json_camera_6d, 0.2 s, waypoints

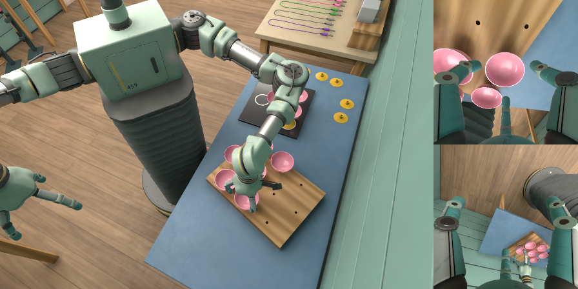R -419 149 617, 8 54 84, 53 -74 42, 142, tips 0 -82 147, 71 41 147, -71 41 147. L 102 169 861, 8 54 84, 25 80 -54, 94, tips 0 55 146, 48 -28 147, -47 -27 147. Base. Camera 952, -8 -54 -84
{"right": {"position": [-0.419, 0.149, 0.617], "rotation": [-0.846, -0.411, 0.340, 0.528, -0.738, 0.421], "gripper": 0.142, "thumb": [0.000, -0.082, 0.147], "index": [0.071, 0.041, 0.147], "middle": [-0.071, 0.041, 0.147]}, "left": {"position": [0.102, 0.169, 0.861], "rotation": [0.966, -0.250, 0.071, 0.247, 0.805, -0.540], "gripper": 0.094, "thumb": [0.000, 0.055, 0.146], "index": [0.048, -0.028, 0.147], "middle": [-0.047, -0.027, 0.147]}, "base": [0.000, 0.000, 0.000]}

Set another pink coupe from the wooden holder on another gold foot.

{"right": {"position": [-0.419, 0.149, 0.617], "rotation": [-0.846, -0.411, 0.340, 0.528, -0.738, 0.421], "gripper": 0.142, "thumb": [0.000, -0.082, 0.147], "index": [0.071, 0.041, 0.147], "middle": [-0.071, 0.041, 0.147]}, "left": {"position": [0.104, 0.177, 0.877], "rotation": [0.963, -0.257, 0.075, 0.256, 0.803, -0.538], "gripper": 0.094, "thumb": [0.000, 0.055, 0.146], "index": [0.048, -0.028, 0.147], "middle": [-0.048, -0.027, 0.147]}, "base": [0.000, 0.000, 0.000]}
